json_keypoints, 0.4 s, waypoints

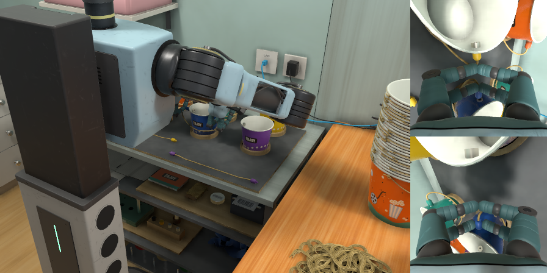R 510 -70 70, 50 10 -86, -87 6 -50, 0, tips 19 -7 108, 19 7 108, -19 12 109, -19 -12 109. L 512 110 78, 53 9 -84, 85 -6 53, 0, tips 19 4 109, 19 -7 111, -19 -7 110, -19 7 110. Base. Camera -578 -630 707, 75 44 -50, 51 -86 1
{"right": {"points": [449.8, -81.9, 173.6, 518.5, -70.4, 75.4, 501.2, -69.1, 65.5], "thumb": [18.6, -6.7, 108.1], "index": [18.6, 7.2, 108.0], "middle": [-18.6, 12.5, 109.1], "ring": [-18.6, -12.4, 109.1]}, "left": {"points": [448.4, 99.2, 179.1, 520.3, 109.4, 83.1, 503.4, 110.7, 72.6], "thumb": [18.6, 4.0, 109.4], "index": [18.6, -7.1, 110.7], "middle": [-18.6, -6.9, 109.6], "ring": [-18.6, 6.9, 109.7]}, "base": [0.0, 0.0, 0.000]}

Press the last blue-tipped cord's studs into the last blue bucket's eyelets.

{"right": {"points": [449.9, -81.7, 173.3, 518.6, -70.1, 75.1, 501.3, -68.9, 65.2], "thumb": [18.6, -4.7, 108.9], "index": [18.6, 6.3, 108.0], "middle": [-18.6, 10.0, 107.5], "ring": [-18.6, -10.4, 107.9]}, "left": {"points": [451.0, 100.4, 179.3, 523.1, 108.6, 83.1, 506.1, 110.1, 72.6], "thumb": [18.6, 1.1, 107.4], "index": [18.6, -1.0, 107.0], "middle": [-18.6, -2.8, 106.9], "ring": [-18.6, 2.7, 106.9]}, "base": [0.0, -0.2, -0.001]}
